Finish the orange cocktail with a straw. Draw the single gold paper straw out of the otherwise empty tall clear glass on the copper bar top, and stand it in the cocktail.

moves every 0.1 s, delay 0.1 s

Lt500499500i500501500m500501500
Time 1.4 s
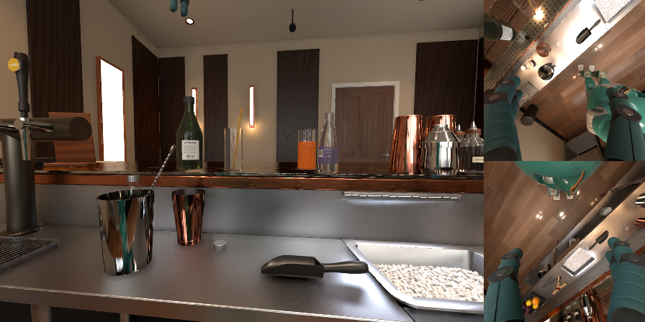C502 R538435258500600500437500578126t500425646i512574647m488574647e568405195 L478420340500600500562500421126t500575645i512426647m488426647e490399277

L501503505502500498500t500491500i500509500m500509500
L502508512505501494500t500488500i500512500m500512500e506503503
L502513518508501491500t500489500i500511500m500511500e511507505
L503517524511501488500t500492500i500511500m500511500e511507505
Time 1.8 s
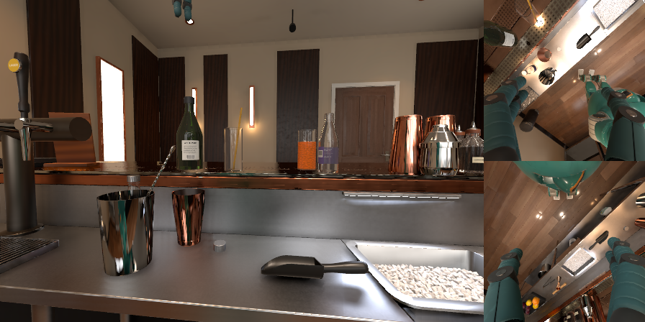C502 R538435258500600500437500578126t500425646i512574647m488574647e567405195 L479423345508599507561501421109t500564646i512438647m488438647e492400278

L504519527512501487500t500493500i500511500m500511500e509507506
L503518527512501487500t500494500i500511500m500511500e508506506
L503520526512501487500t500494500i500511500m500511500e510508507
L504520525513501486500t500494500i500511500m500511500e510508507
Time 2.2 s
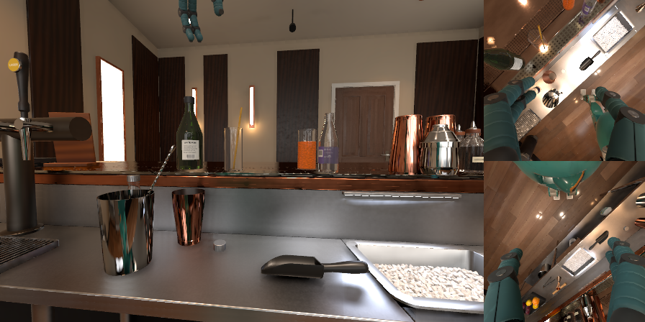C502 R538435258500600500437500578126t500425646i512574647m488574647e567405195 L481431357527593523560503420089t500556646i512450647m488450647e496403281

L505521524513502487500t500493500i500511500m500511500e511510509
L505520523513502487500t500492500i500511500m500511500e510511511
L505520523513501487500t500491500i500512500m500512500e510512513
L505520522513501487500t500491500i500512500m500512500e509512514
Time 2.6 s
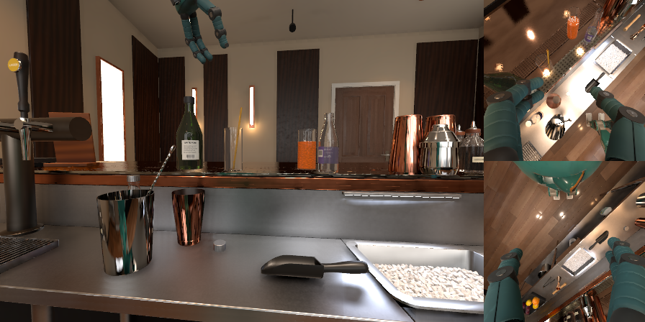C502 R538435258500600500437500578126t500425646i512574647m488574647e568405195 L484439368545580539559506419067t500547646i512463647m488463647e500408285

L505520522513501487500t500491500i500512500m500512500e504507512
L506521521513501487500t500491500i500506500m500506500e502507513
L506521520513501487500t500489500i500506500m500506500e504511516
L507522520513501487500t500488500e504513519
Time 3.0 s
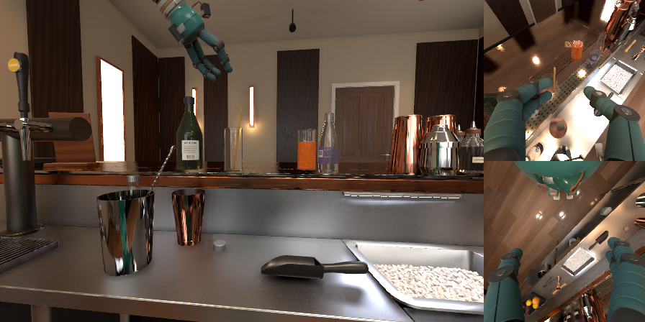C502 R538435258500600500437500578126t500425646i512574647m488574647e568405195 L487447377560561552559510420045t500536646i512474647m488474647e502412292

L507521519513501487500t500494499i500502499m500502499
L507520518513501486500t500493498i500507498m500507498
L506520516512500488500t500495500i500501500m500501500
L506517513510500490500t500492498i500505499m500505499
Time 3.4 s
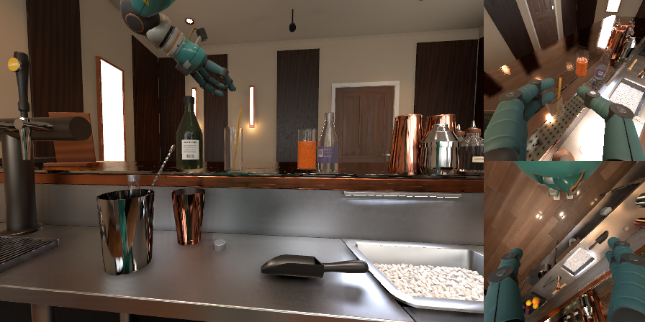C502 R538435258500600500437500578126t500425646i512574647m488574647e568404195 L490456385570538560560514421030t500526645i512479646m488479646e501415299

L505513510508500492500t500484495i500511497m500511497
L503509507506500494500t500500501i500498500m500498500
L501505504t500504502
L501502502502500498500
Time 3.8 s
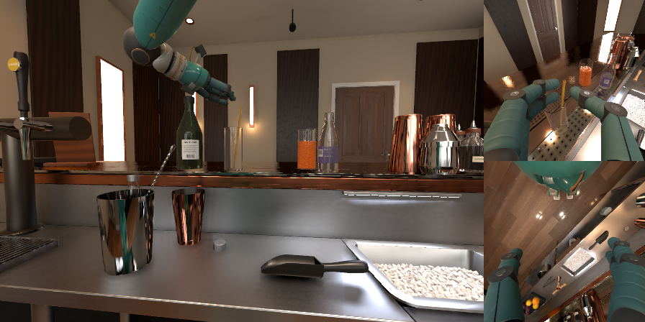C502 R538435258500600500437500578126t500425646i512574647m488574647e568404195 L491460389573526563562515423023t500521645i512480645m488480645e499417304

hold
L501501500i500499501m500499501
hold
hold
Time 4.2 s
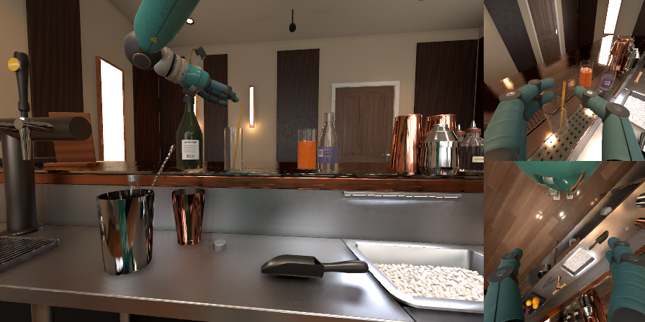C502 R538435258500600500437500578126t500425646i512574647m488574647e568404195 L492460389573524564562515423030t500524645i512477647m488477647e499417304

L500501501t500499500i500501500m500501500
L503506504i500502500m500502500
L506513507501501500500t500497499i500503499m500503499
L510519511502501501500t500495500i500505500m500505500
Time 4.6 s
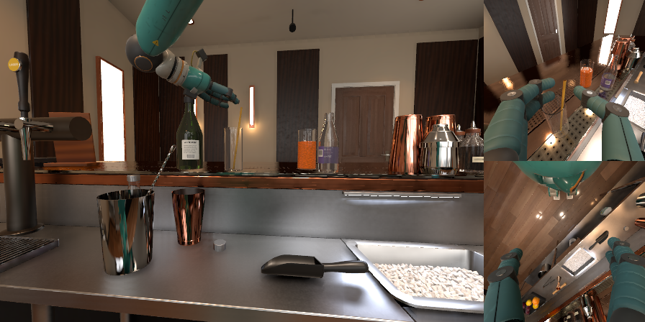C502 R538435258500600500437500578126t500425646i512574647m488574647e568405195 L493463390574524563561516423027t500522645i512479647m488479647e500419306

L513521514503500500500i500505500m500505500
L513517513502500500500t500496500i500504500m500504500e503510508
L509510509t500498500i500502500m500502500
L505504506t500497499i500502499m500502499
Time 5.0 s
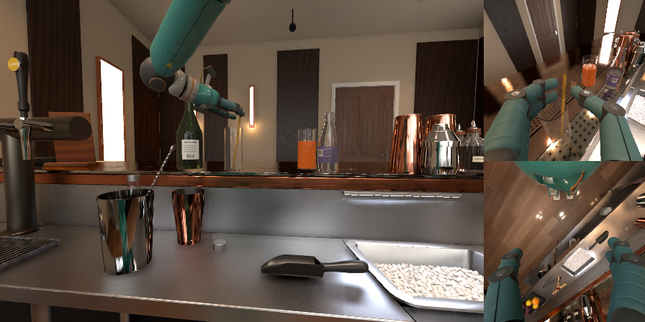C502 R538435258500600500437500578126t500425646i512574647m488574647e568404195 L498469395574522564561518423017t500518645i512483646m488483646e501423310

L503502503t500499500i500501500m500501500
Lt500498499i500502499m500502499
L501501500i500502500m500502500
Lt500498501
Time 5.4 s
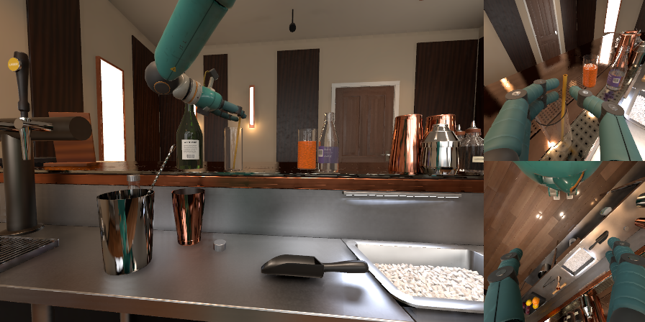C502 R538435258500600500437500578126t500425646i512574647m488574647e568404195 L499470396574522564561518423014t500516644i512485646m488485646e501424310

Lt500498501i500503501m500503501
Lt500497501i500504501m500504501
Lt500496500i500504500m500504500
Lt500495500i500505500m500505500
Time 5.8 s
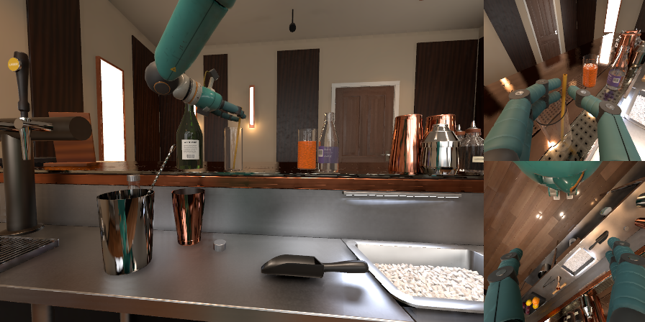C502 R538435258500600500437500578126t500425646i512574647m488574647e568404195 L499470396574522564561518423007t500513645i512488647m488488647e502424310

Lt500495500i500505500m500505500
Lt500498500i500505500m500505500
Lt500498499i500502499m500502499
Lt500497498i500502498m500502498
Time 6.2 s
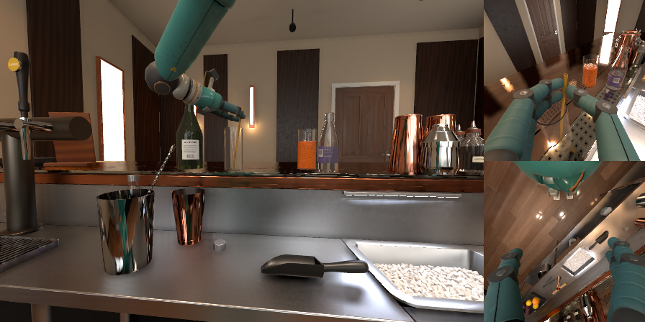C502 R538435258500600500437500578126t500425646i512574647m488574647e568404195 L499470396574522564561518423003t500511646i512491647m488491648e502424310

Lt500496498
hold
hold
L500495500
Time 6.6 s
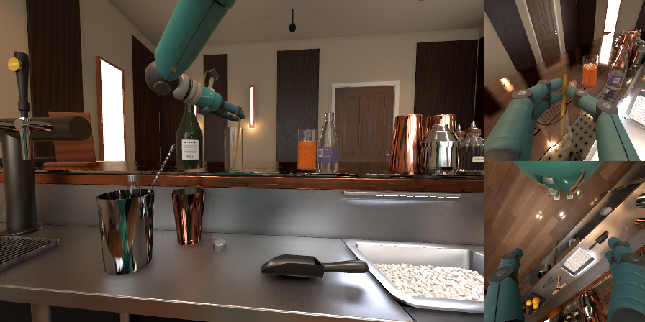C502 R538435258500600500437500578126t500425646i512574647m488574647e568404195 L499470396574522564561518423003t500510645i512491646m488490647e502424310

L500488500
L500478499
L499470499
L499461499e495483485
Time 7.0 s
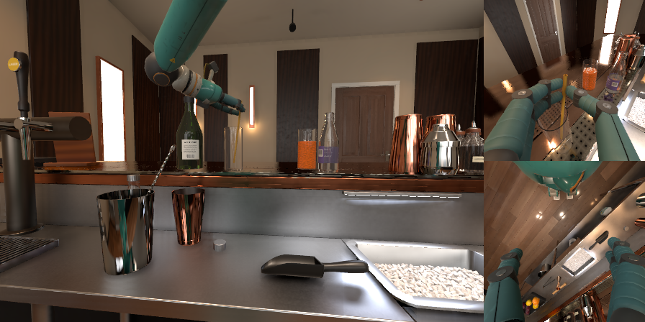C502 R538435258500600500437500578126t500425646i512574647m488574647e568404195 L499461396574523564561518423003t500510645i512491646m488490646e501421306

L500455500e494481483
L500451500e494482483
L500453500e494485485
L500461500
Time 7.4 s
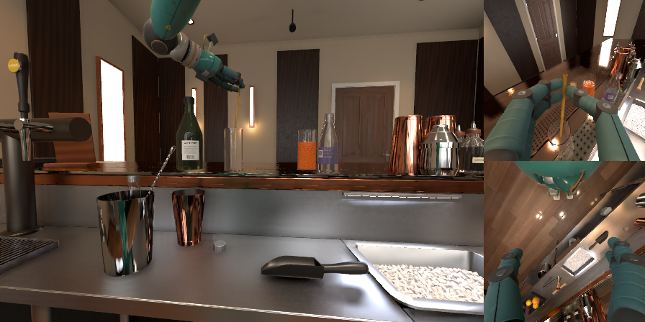C502 R538435258500600500437500578126t500425646i512574647m488574647e567405195 L499442396574523563561518423003t500510645i512491646m488490646e499414300

L500469500e500497494
L500479500501500499500e504502498
L500489500e505505502
hold
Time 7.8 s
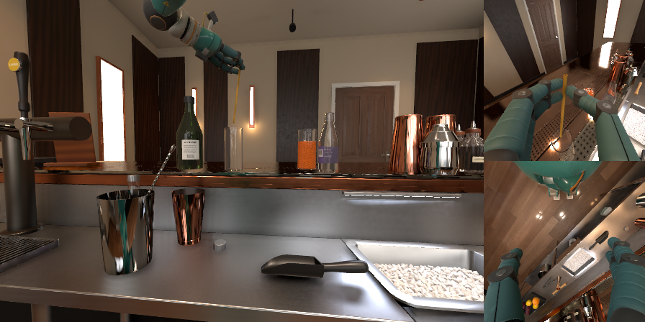C502 R538435258500600500437500578126t500425646i512574647m488574647e567405195 L499432396574522564561518423003t500510645i512491646m488490646e499413298

hold
hold
hold
L508499503499500499500
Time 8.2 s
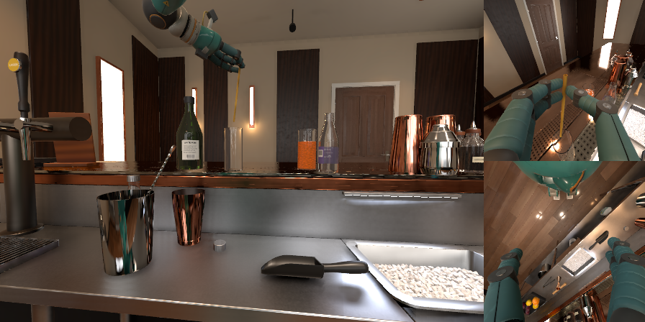C502 R538435258500600500437500578126t500425646i512574647m488574647e568405195 L499432396574522564561518423003t500510645i512491646m488490646e500414298

L517497506498500498500
L527496509497500496500
L535496511497499495500
L542496513497499495500
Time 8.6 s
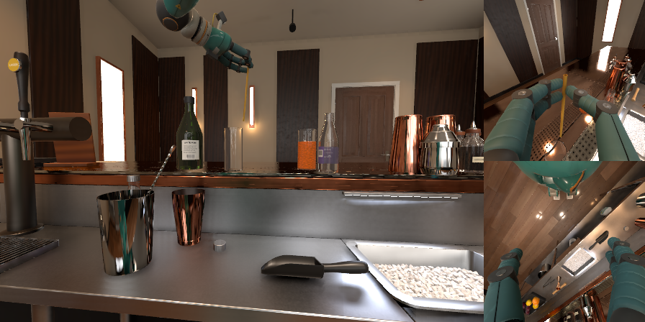C502 R538435258500600500437500578126t500425646i512574647m488574647e568405195 L509431399575521563562512422003t500510645i512491646m488490646e503416298

L546497515497500495500e511509498
L547499516497500495500e509509500
L547499516497500495500e509511503
L547502516496499495500e510514505
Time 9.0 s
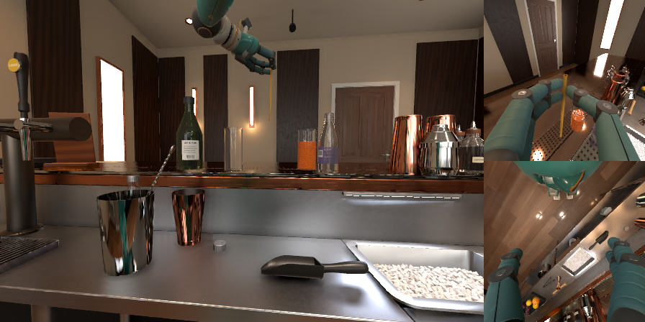C502 R538435258500600500437500578126t500425646i512574647m488574647e568405195 L530430406576519562562504422003t500510645i512491646m488490646e507421298

L546502515496499494500e508513506
L541505513497500494500
L534504511498500495500
L524505508498500496500
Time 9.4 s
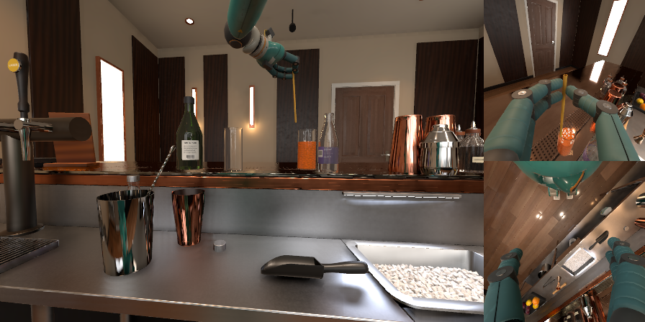C502 R538435258500600500437500578126t500425646i512574647m488574647e567405195 L547431411578516561563494422003t500510645i512491646m488490646e510426301

L516505505498500497500
L508503503498500498500
L504502502
L502501501500500499500
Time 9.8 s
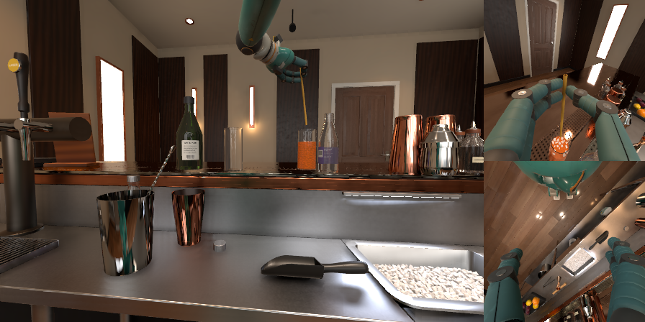C502 R538435258500600500437500578126t500425646i512574647m488574647e567405195 L552433413578515561562490422003t500510645i512491646m488490646e511428303

hold
hold
hold
L498511497
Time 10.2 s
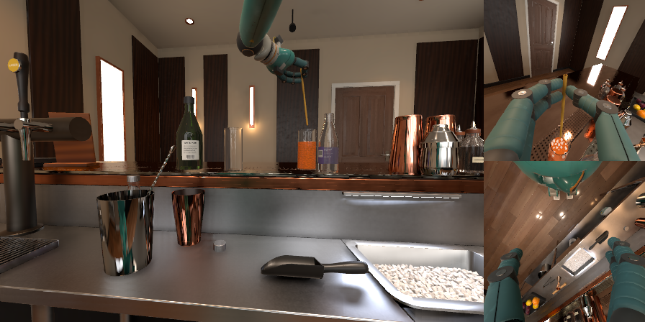C502 R538435258500600500437500578126t500425646i512574647m488574647e567405195 L552433413578514561562490422003t500510645i512491646m488490646e511429303

L497525495
L498539495e510511496
L499546498501500500500e510516501
L500550499e510519503
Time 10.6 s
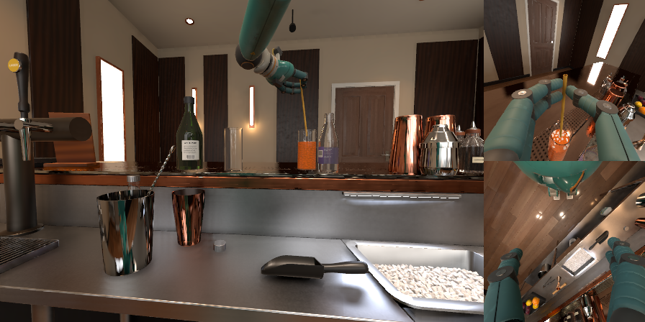C502 R538435258500600500437500578126t500425646i512574647m488574647e567405195 L552448411578514561562491422003t500510645i512491646m488490646e515434302

L499549500
L500542500
L500532500
L500523499
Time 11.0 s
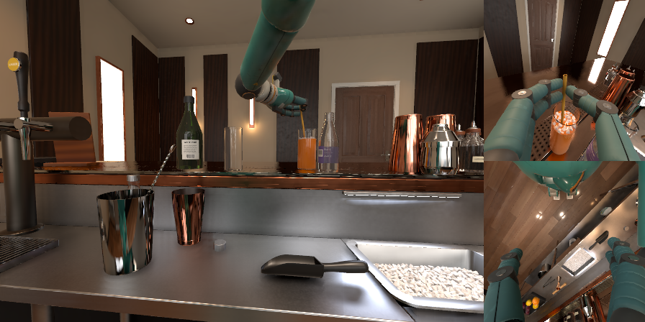C502 R538435258500600500437500578126t500425646i512574647m488574647e567404195 L551465411578513561562491422003t500510645i512491646m488490646e518442304

L499515500
L500507500
L500503500
hold
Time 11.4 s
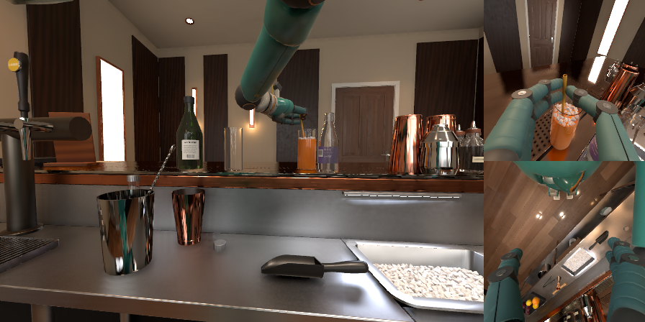C502 R538435258500600500437500578126t500425646i512574647m488574647e568405195 L551470411578513561562491422002t500510645i512490646m488491646e519444304

hold
Lt500498499i500501500m500501500
Lt500499500
Lt500501500i500499500m500499500
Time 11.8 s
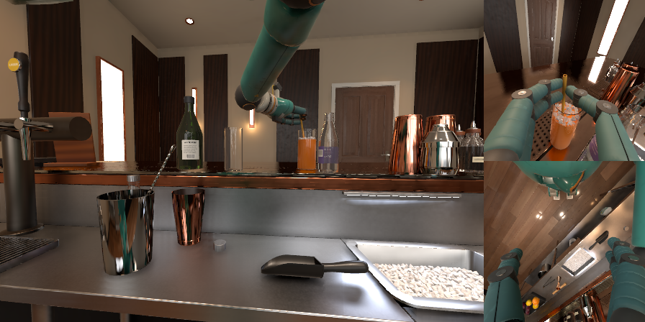C502 R538435258500600500437500578126t500425646i512574647m488574647e568405195 L551470411578513561562491422003t500510645i512490647m488490647e519444304

Lt500503500i500498500m500498500
Lt500504500i500496500m500496500
Lt500504500i500496500m500496500
Lt500503500
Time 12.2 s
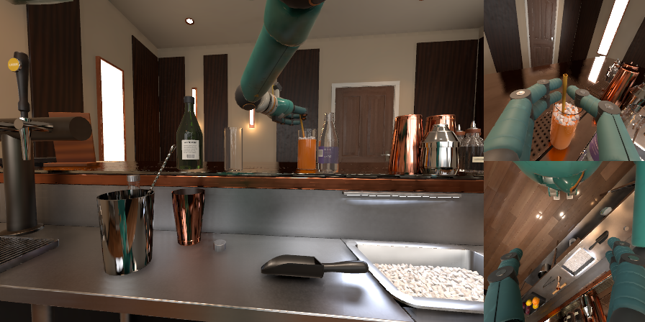C502 R538435258500600500437500578126t500425646i512574647m488574647e568405195 L551470411578513561562491422010t500514645i512487647m488487647e519444304

Lt500502500m500498500
L499500499t500505500i500496500m500495500
L495498496t500513500i500488500m500487500
L490495492t500520500i500480500m500480500e498490496
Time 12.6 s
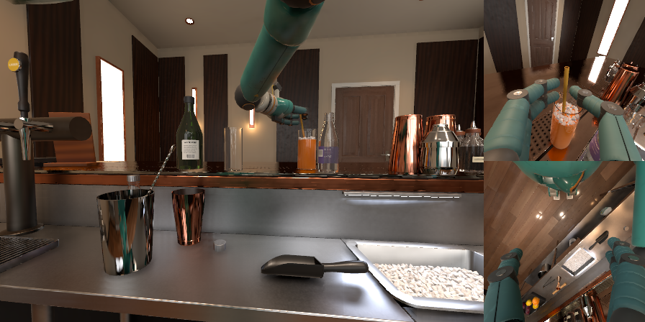C502 R538435258500600500437500578126t500425646i512574647m488574647e568405195 L550469411578514561562491422021t500520646i512482647m488482647e519444304

L484491486t500519500i500480500m500480500
L479486482
L476481480
L475477480
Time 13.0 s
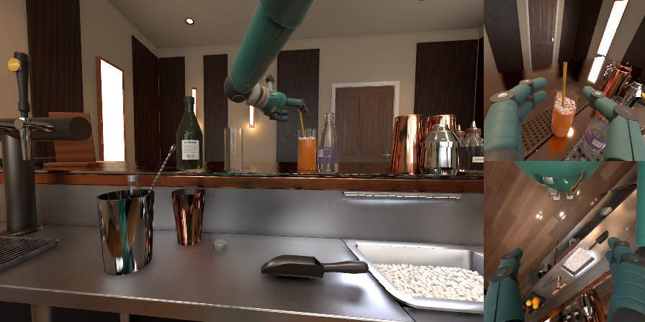C502 R538435258500600500437500578126t500425646i512574647m488574647e568405195 L542464404578513561562491422058t500538646i512463647m488463647e519437299

L475474480m500499500e493476487
L478473482
L483477486
L488484491
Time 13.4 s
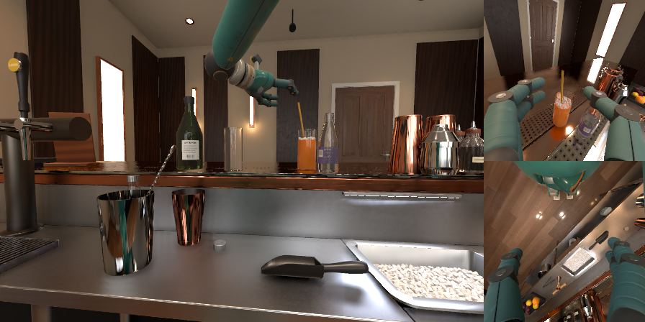C502 R538435258500600500437500578126t500425646i512574647m488574647e568405195 L532453396578513561562491422059t500539646i512462647m488462647e516428294

L494492496
hold
hold
hold
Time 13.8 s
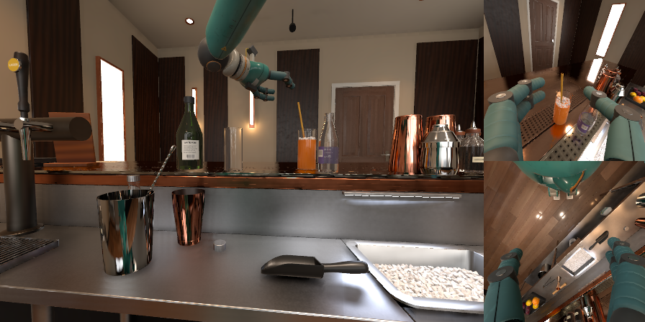C502 R538435258500600500437500578126t500425646i512574647m488574647e568405195 L531451395578514561562491422059t500539646i512462647m488462647e516427293

hold
hold
hold
L500500500
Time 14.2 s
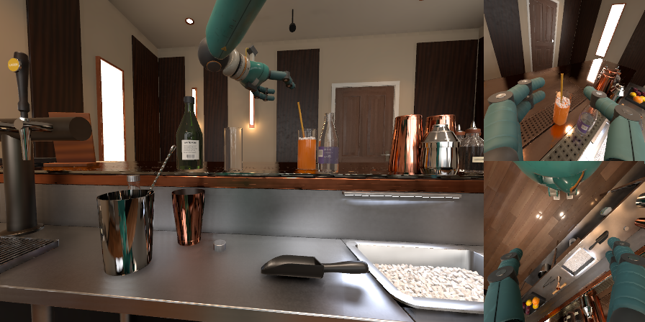C502 R538435258500600500437500578126t500425646i512574647m488574647e568405195 L531451395578513561562491422059t500539646i512462647m488462647e516427293

hold
hold
hold
hold
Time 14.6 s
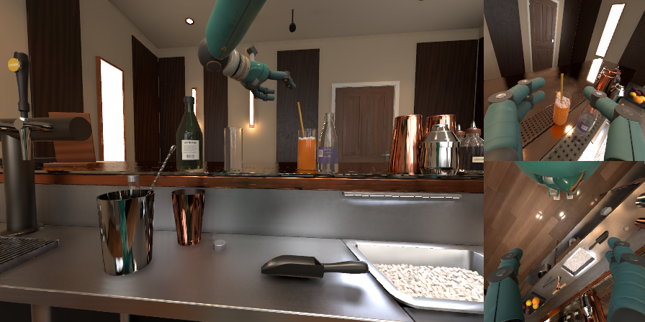C502 R538435258500600500437500578126t500425646i512574647m488574647e568405195 L531451395578513561562491422059t500539646i512462647m488462647e516427293

hold
hold
hold
hold
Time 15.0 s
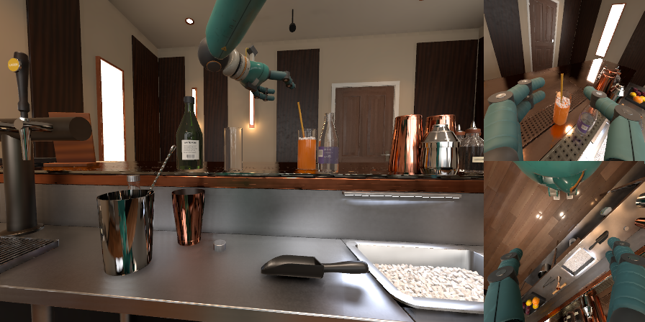C502 R538435258500600500437500578126t500425646i512574647m488574647e568405195 L531451395578513561562491422059t500539646i512462647m488462647e516427293

hold
hold
hold
hold
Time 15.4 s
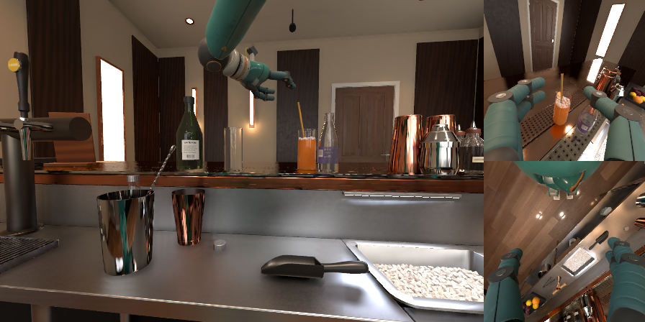C502 R538435258500600500437500578126t500425646i512574647m488574647e568405195 L531451395578513561562491422059t500539646i512462647m488462647e516427293

done
